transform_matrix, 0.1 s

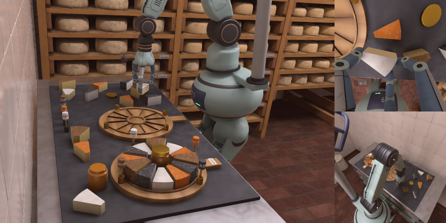R 334 -10 902, -1 -1 -100, -42 -91 1, 58, tips 0 -71 147, 18 9 146, -18 9 146. Base. Camera 723 1294 1359, -34 -86 -39, -94 33 8
matrix: 0.909 -0.416 -0.008 0.334 -0.416 -0.909 -0.009 -0.010 -0.004 0.011 -1.000 0.902; gripper: 0.058; thumb: 0.000 -0.071 0.147; index: 0.018 0.009 0.146; middle: -0.018 0.009 0.146
base: 0.000 0.000 0.000

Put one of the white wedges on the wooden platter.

matrix: 0.816 -0.577 -0.007 0.334 -0.577 -0.816 0.001 0.051 -0.007 0.003 -1.000 0.904; gripper: 0.043; thumb: 0.000 -0.061 0.148; index: 0.016 0.003 0.144; middle: -0.016 0.003 0.145
